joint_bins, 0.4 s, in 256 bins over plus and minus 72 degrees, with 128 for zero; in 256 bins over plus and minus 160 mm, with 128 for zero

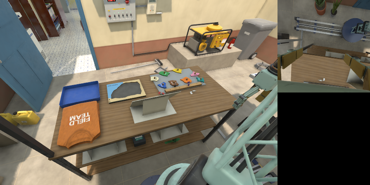R joints 65 30 118 0 32 -65, 307 -593 249, 0 0 -100, 0 100 0, 176. Torso joints 224. Base. Camera 57 187 825, 67 -21 -71, -30 -95 0

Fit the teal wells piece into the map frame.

128 128 128 128 128 128 255 128 127 76 140
